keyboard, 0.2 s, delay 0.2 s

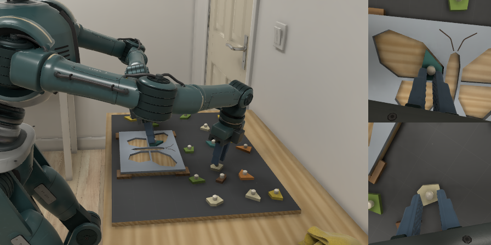R 119 525 1041, -18 98 12, 58 0 82, 24. L -84 523 1163, 20 98 1, 3 1 -100, 11. Base. Camera 571, 1 37 93, 100 -4 0

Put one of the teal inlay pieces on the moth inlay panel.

R> f2 x24 L> s1 z15
